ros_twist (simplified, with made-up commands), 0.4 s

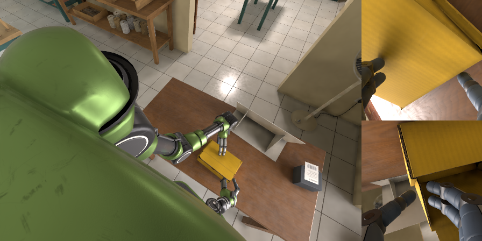R 371 -74 884, 85 30 -43, -24 95 18, 16, tips 0 -17 146, 12 15 147, -12 16 147. L 476 87 887, -46 -38 -80, 61 52 -60, 105, tips 0 61 145, 12 -60 147, -12 -60 147. Base. Camera 80 46 1810, 35 34 -88, 70 -72 0

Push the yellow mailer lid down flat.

right_twist: {linear: {x: -0.009, y: -0.161, z: 0.018}, angular: {x: 0.00, y: 0.07, z: 0.00}}
right_gripper: {position: 0.016}
right_thumb: {thumb_x: 0.000, thumb_y: 0.000, thumb_z: 0.000}
right_index: {index_x: 0.000, index_y: 0.000, index_z: 0.000}
right_middle: {middle_x: 0.000, middle_y: 0.000, middle_z: 0.000}
left_twist: {linear: {x: 0.000, y: -0.001, z: -0.002}, angular: {x: 0.01, y: -0.04, z: 0.00}}
left_gripper: {position: 0.105}
left_thumb: {thumb_x: 0.000, thumb_y: 0.000, thumb_z: 0.000}
left_index: {index_x: 0.000, index_y: 0.000, index_z: 0.000}
left_middle: {middle_x: 0.000, middle_y: 0.000, middle_z: 0.000}
cmd_vel: {linear: {x: 0.000, y: 0.000}, angular: {z: 0.000}}
